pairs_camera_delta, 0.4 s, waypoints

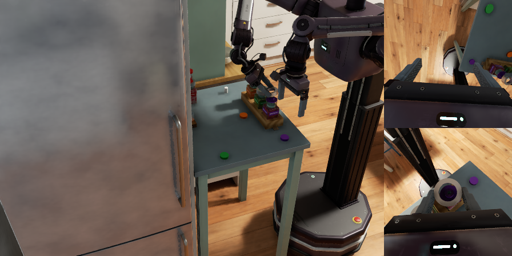R 339 -165 1890, 69 68 26, -29 59 -76, 56. L 348 -82 1521, 3 80 60, -42 -54 73, 110. Base. Camera 2058, -3 -80 -60

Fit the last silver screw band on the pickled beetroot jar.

R: position x=+1 y=+2 z=-1 rotation rx=+0.0 ry=+0.4 rz=+0.4 grip=-10 | L: position x=+0 y=+0 z=+0 | base forward=+0 left=-1 turn_left=+0.0
